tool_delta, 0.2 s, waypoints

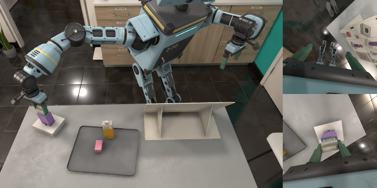R -514 832 656, -2 100 0, -93 -1 38, 48. L 473 670 849, 0 100 0, -79 0 -62, 110. Base. Camera 989, 1 74 68, 100 -1 0

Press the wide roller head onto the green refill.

R500500503500499500490 L500502500500500500500 B500500500
